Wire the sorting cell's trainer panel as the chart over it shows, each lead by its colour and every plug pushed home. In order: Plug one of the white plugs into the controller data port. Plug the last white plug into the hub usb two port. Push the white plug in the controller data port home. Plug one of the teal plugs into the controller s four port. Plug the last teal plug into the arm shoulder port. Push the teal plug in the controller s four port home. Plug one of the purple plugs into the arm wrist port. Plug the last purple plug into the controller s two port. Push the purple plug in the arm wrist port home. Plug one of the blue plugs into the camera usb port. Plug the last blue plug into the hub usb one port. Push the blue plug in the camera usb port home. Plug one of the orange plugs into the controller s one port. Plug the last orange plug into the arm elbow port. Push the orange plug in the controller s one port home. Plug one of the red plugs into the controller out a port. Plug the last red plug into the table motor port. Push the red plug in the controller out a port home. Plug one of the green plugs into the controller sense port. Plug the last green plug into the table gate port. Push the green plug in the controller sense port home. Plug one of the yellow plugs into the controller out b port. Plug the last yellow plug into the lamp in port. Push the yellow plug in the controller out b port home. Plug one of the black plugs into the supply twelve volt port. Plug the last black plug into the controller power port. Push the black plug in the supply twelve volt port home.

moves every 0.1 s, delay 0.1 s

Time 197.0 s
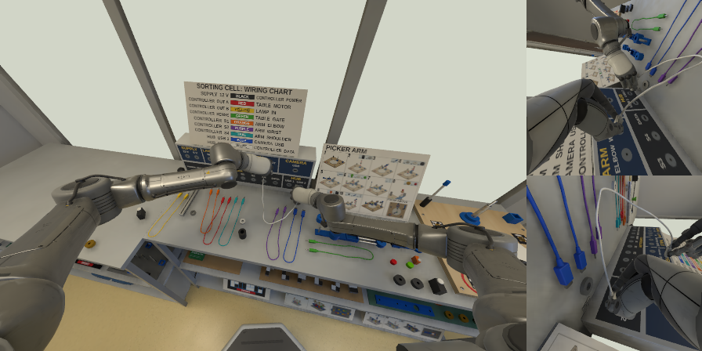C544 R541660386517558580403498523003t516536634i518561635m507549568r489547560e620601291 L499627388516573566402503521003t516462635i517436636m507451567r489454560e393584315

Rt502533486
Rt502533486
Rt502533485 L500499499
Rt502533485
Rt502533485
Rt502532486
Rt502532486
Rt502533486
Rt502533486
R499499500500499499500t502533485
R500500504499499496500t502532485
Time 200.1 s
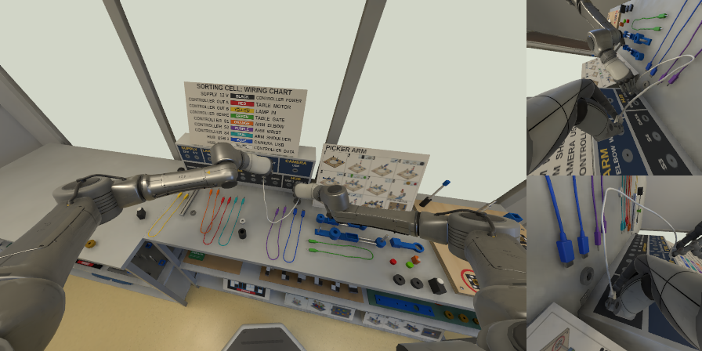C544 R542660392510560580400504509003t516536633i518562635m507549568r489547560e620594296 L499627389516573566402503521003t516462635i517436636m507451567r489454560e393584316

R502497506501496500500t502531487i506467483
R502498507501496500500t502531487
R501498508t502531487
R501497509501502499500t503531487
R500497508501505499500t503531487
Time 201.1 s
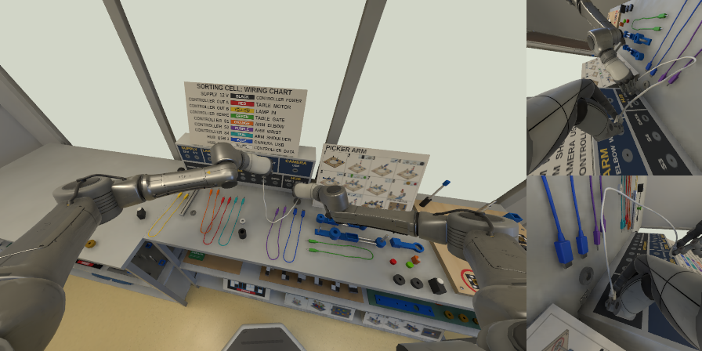C544 R542660393512559580401504512005t516535633i518564636m507549568r489547560e620595296 L499627389516573566402503521003t516462635i517436636m507451567r489454560e393584316

Rt500499500
Ri500501499
Rt499495501i499506500m500500501r500499501
Rt498490501i499511499m500498504r500498505
Rt498486501i499511500m500497505r500499506
Rt497484502i499506500m500500506r500499506
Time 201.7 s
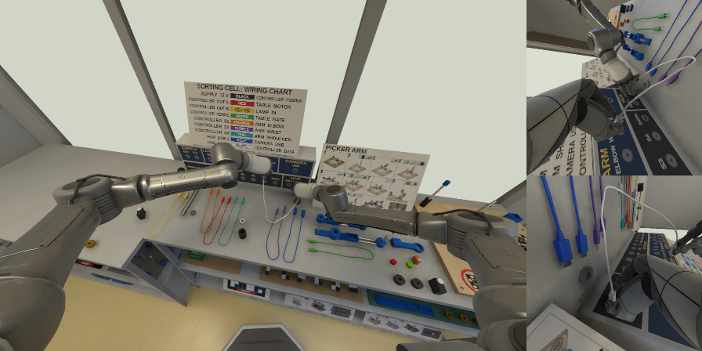C544 R542660392512559580401504512009t516534633i517570636m507548569r489545562e620595296 L499627389516573566402503521003t516462635i517436636m507451567r489454560e393584315

Rt497484501m500500507r500499506
Rt497484502m500501506
R502499501501503499500t497485502i500499500m500500502r500499503
R500500499501508499500t497486502m500500502
R499500499501509500500t498488501
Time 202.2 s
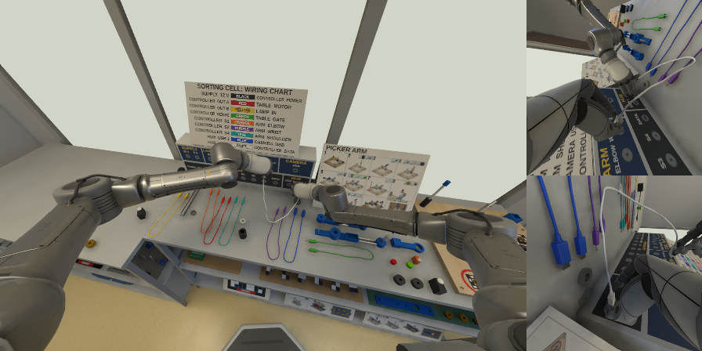C544 R542660392513559580401504513021t514524634i516576636m507547578r489544570e620595297 L500627389516573566402503521003t516462635i517436636m507451567r489454560e394584316

Re496499504
R500499498500501500500t500498500
Rt501508500
Rt502510500
Rt502510500
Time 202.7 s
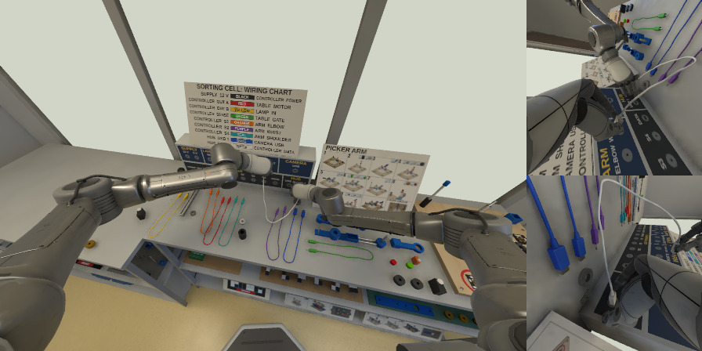C544 R542660392520559579402504521030t513515635i516576636m507546580r489543571e619595297 L499628388516573566402503521003t516462635i517436636m507451567r489454560e394584315

R499497498
R498494496501500501500t501503500
R497489491501500502500
R497482486501501503500 L500500498
R499474484502501503500 L502504497
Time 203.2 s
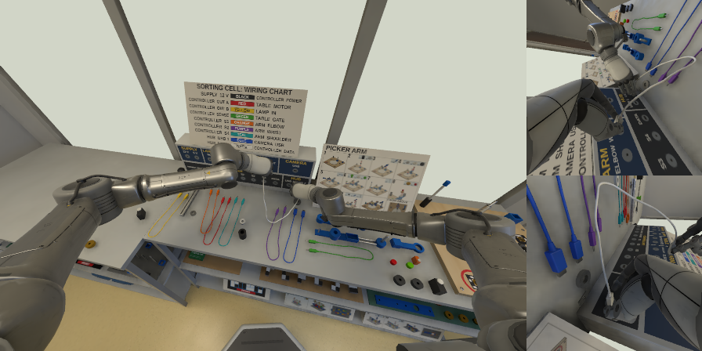C544 R541658390519558579402503521020t514525635i516576636m507546580r489543571e620594296 L499628388516573566402503521003t516462635i517436636m507451567r489454560e394584315

R500466484502501503500 L504509496t503482494i503517494m500500501
R503459485 L506514494
R505453487500500501500 L508519493
R505452488 L510525491
R505453489 L512529490
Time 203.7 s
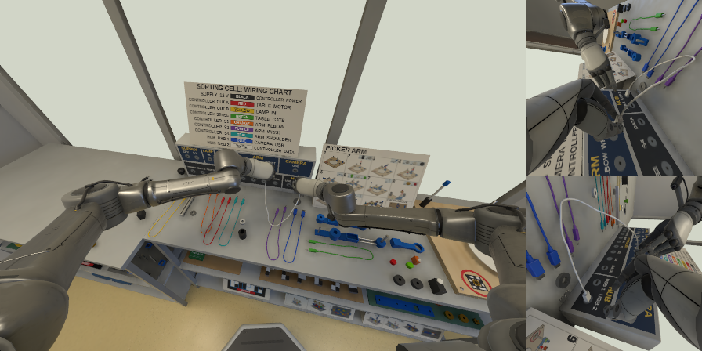C544 R542640383517558580403498522020t514525635i516576636m507546580r489543571e628583294 L502634387516573566402503521003t516462635i517436636m507451568r489454560e396590314

R505460490 L513533491
R504467492 L513533494
R502477495 L511530500t503481493i503518493
R500486497 L508523508t504477492i504522492
R499494498 L506518514t504474490i504525490
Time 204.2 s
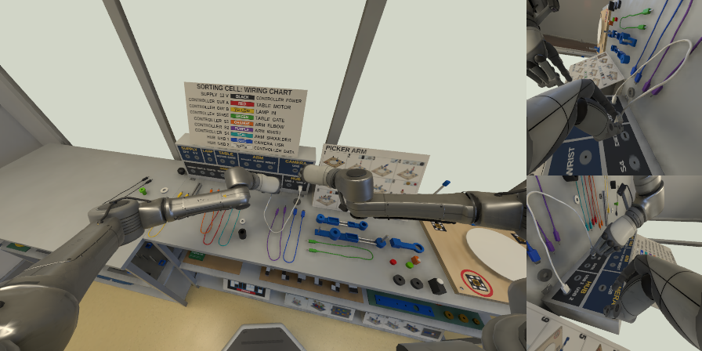C544 R545621379517558580403498522020t514525635i516576636m507546580r489543571e634567293 L509651385516573566402503521002t516462635i517436636m507451568r489454560e405602311

R499497499 L504514517t504471488i504528487
L503509514t505469486i502532484
L501506510t505466484i502535482
L500503505t505469486i504531485
Lt504477491i503523490m499500499r500499500
